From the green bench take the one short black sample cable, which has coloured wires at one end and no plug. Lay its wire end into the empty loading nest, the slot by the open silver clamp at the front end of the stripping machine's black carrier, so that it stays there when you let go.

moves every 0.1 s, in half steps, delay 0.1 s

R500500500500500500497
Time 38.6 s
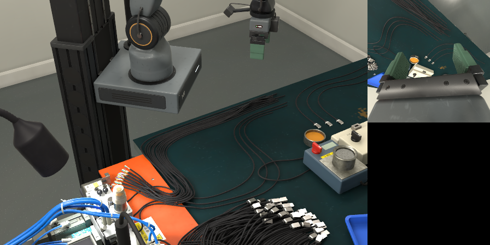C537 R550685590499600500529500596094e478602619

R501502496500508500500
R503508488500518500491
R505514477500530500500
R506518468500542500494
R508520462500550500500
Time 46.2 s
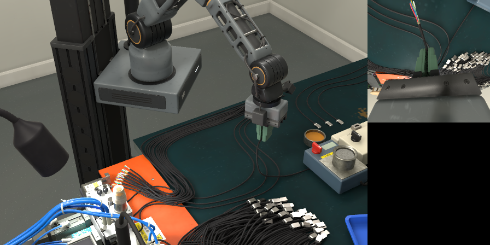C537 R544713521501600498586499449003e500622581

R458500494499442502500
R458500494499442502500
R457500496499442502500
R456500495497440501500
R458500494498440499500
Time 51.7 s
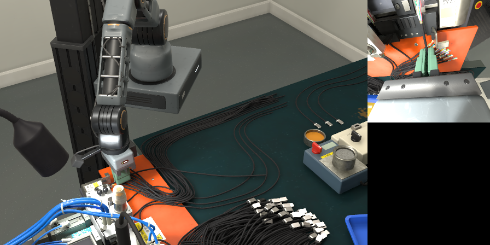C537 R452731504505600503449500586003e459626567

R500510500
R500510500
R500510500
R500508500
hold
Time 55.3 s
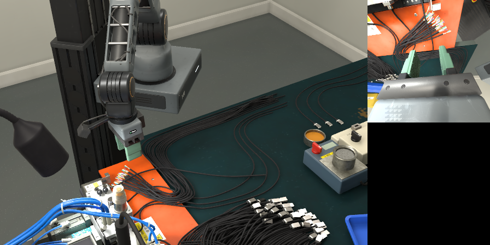C537 R458711508505600502449500586042e463615578

hold
hold
hold
hold
hold
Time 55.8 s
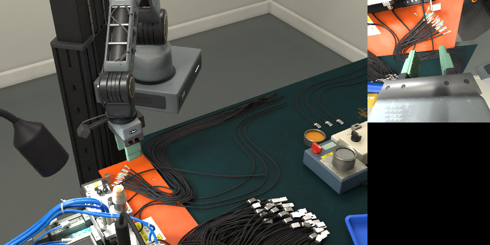C537 R458711508505600503449500586042e463615578

hold
hold
hold
hold
hold
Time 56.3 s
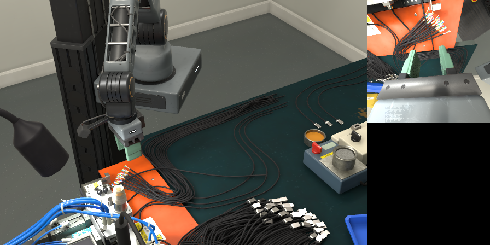C537 R458711508505600503449500586042e463615578

done
